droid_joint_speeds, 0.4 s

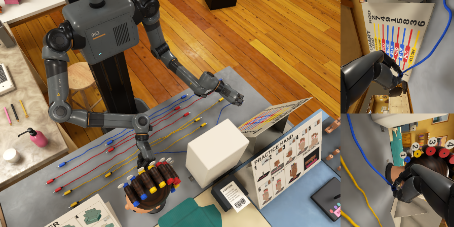R joints 41 36 -76 90 -9 -83 57, 604 -169 74, 21 -66 -72, 98 18 12, 0, tips 14 35 122, 24 56 124, 6 44 68, -13 40 60. L joints -1 8 5 89 -45 -33 9, 582 458 90, 25 72 -65, -96 9 -27, 0, tips 13 -36 122, 24 -56 124, 6 -44 68, -13 -40 60. Torso joints 711. Camera 1031 -274 1196, -45 29 -84, 56 83 -1

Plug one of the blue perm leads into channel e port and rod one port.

[0.01, 0.51, 0.11, 0.67, 0.50, 0.58, -0.48, 1.00, 0.000, 0.000, 0.000, 0.000, 0.000, 0.000, 0.000, 0.000, -0.008, 0.000, 0.002, -0.004, -0.46, 0.48, -0.43, 0.53, 0.60, 0.59, -0.17, 1.00, 0.003, 0.000, 0.001, 0.000, 0.000, 0.000, 0.000, -0.003, -0.008, 0.000, -0.003, -0.005, -0.002]
